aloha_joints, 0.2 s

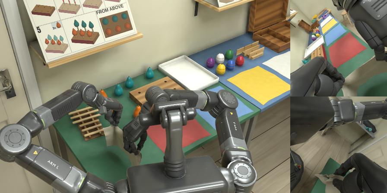R joints 114 13 -66 111 114 -75 -11, 312 87 153, 0 -1 -100, -41 91 -1, 0, tips 16 39 123, 21 54 127, 5 55 125, -13 48 122, -28 49 109. L joints -16 128 52 113 136 -53 -21, 460 154 168, 0 0 -100, -41 91 0, 0, tips 16 -46 121, 22 -51 126, 5 -40 121, -12 -47 122, -28 -87 110. Torso joints 110. Base. Camera -524 209 1083, 77 -14 -62, -18 -98 0
[-0.275, 2.239, 0.903, 1.970, 2.379, -0.930, -0.370, 0.00, 0.016, -0.046, 0.121, 0.022, -0.051, 0.126, 0.005, -0.040, 0.121, -0.012, -0.047, 0.122, -0.028, -0.087, 0.110, 1.990, 0.227, -1.151, 1.946, 1.989, -1.308, -0.192, 0.00, 0.016, 0.039, 0.123, 0.021, 0.054, 0.127, 0.005, 0.055, 0.125, -0.013, 0.048, 0.122, -0.028, 0.049, 0.109, 0.110, 0.000, 0.000, 0.000]

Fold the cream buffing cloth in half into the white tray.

[-0.275, 2.248, 0.902, 1.968, 2.375, -0.924, -0.362, 0.00, 0.020, -0.072, 0.105, 0.018, -0.027, 0.114, 0.006, -0.036, 0.119, -0.012, -0.047, 0.122, -0.028, -0.088, 0.110, 1.987, 0.233, -1.150, 1.946, 1.991, -1.309, -0.198, 0.00, 0.021, 0.075, 0.104, 0.019, 0.028, 0.114, 0.005, 0.045, 0.120, -0.013, 0.047, 0.122, -0.027, 0.049, 0.109, 0.110, 0.007, -0.007, -0.004]
